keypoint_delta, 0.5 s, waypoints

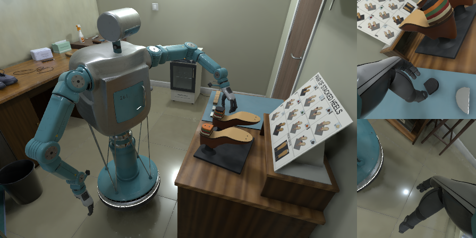R -528 1051 704, -47 86 20, 70 50 -50, 96, tips 15 -12 123, 21 106 124, 4 106 125. L 315 661 1120, 1 100 -1, -59 1 81, 46, tips 15 -16 124, 24 -77 126, 6 -78 125. Base. Camera 1476, 0 55 83, 100 -1 0

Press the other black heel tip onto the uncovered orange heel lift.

R500500500500502499501501499t500500500i500500500m500500500 L500538492496500502504500498t500501500i500500500m500500500 B500500500
